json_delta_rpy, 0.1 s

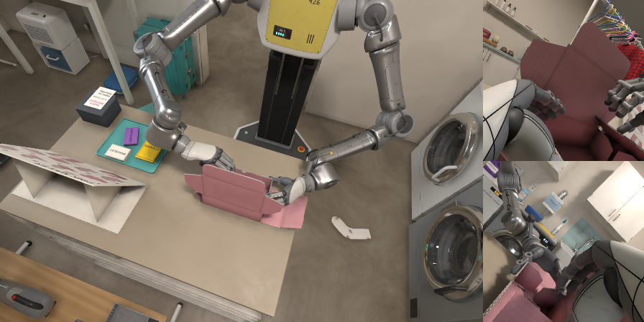R 654 -80 123, 11 51 -85, -8 86 50, 55, tips 12 13 134, 25 84 136, 6 84 135, -11 85 131. L 631 56 66, 9 -95 -29, -95 0 -32, 98, tips 9 5 133, 25 -108 135, 8 -109 135, -6 -112 129. Base. Camera 1080 91 896, -53 -14 -84, -32 94 5

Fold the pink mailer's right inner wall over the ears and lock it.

{"right": {"position": {"x": 0.5, "y": -8.3, "z": 4.9}, "rotation": {"roll": 0.2, "pitch": -0.1, "yaw": 0.0}, "grip": 0.25, "thumb": {"thumb_x": 1.2, "thumb_y": 11.9, "thumb_z": -3.4}, "index": {"index_x": -0.5, "index_y": -6.8, "index_z": -1.5}, "middle": {"middle_x": 0.0, "middle_y": -3.9, "middle_z": -1.0}, "ring": {"ring_x": 0.0, "ring_y": -1.1, "ring_z": 0.0}}, "left": {"grip": 0.92}}
